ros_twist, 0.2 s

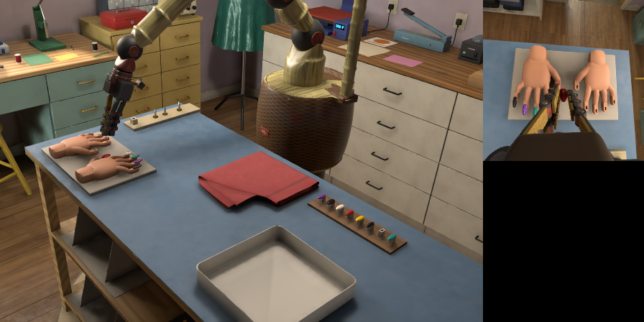R 818 -11 925, 36 0 -93, 25 -96 10, 16. Camera 1233 1491 1661, -47 -74 -49, -85 52 3

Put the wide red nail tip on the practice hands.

twist: {linear: {x: 0.085, y: -0.132, z: -0.059}, angular: {x: 0.07, y: 0.70, z: -0.28}}
gripper: {position: 0.010}
